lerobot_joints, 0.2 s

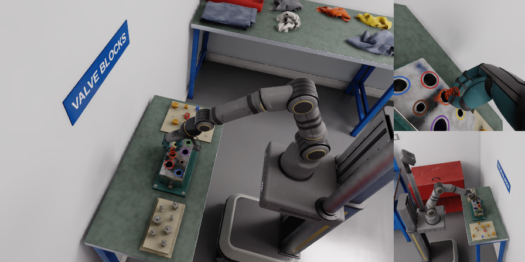R joints -16 23 -6 104 -4 17 9, 556 100 122, -1 0 -100, 99 10 -1, 14, tips 13 25 104, 20 52 105, 6 52 105. Torso joints 580. Base. Camera 391 687 1018, 8 -62 -78, -97 -24 9
{"j1.pos": -15.9, "j2.pos": 22.6, "j3.pos": -5.7, "j4.pos": 104.3, "j5.pos": -3.6, "j6.pos": 16.6, "j7.pos": 8.6, "grip.pos": 18, "thumb_x.pos": 12.7, "thumb_y.pos": 25.1, "thumb_z.pos": 104.0, "index_x.pos": 20.1, "index_y.pos": 52.5, "index_z.pos": 104.9, "middle_x.pos": 5.7, "middle_y.pos": 51.5, "middle_z.pos": 104.8, "t1.pos": 580.3, "forward.pos": 0.0, "left.pos": 0.0, "turn_left.pos": 0.0}

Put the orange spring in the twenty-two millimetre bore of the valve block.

{"j1.pos": -16.1, "j2.pos": 23.1, "j3.pos": -5.8, "j4.pos": 104.9, "j5.pos": -3.6, "j6.pos": 15.6, "j7.pos": 8.9, "grip.pos": 1, "thumb_x.pos": 13.6, "thumb_y.pos": 34.6, "thumb_z.pos": 101.5, "index_x.pos": 19.1, "index_y.pos": 47.4, "index_z.pos": 104.2, "middle_x.pos": 5.5, "middle_y.pos": 48.3, "middle_z.pos": 103.5, "t1.pos": 580.3, "forward.pos": -0.1, "left.pos": -0.1, "turn_left.pos": 0.0}
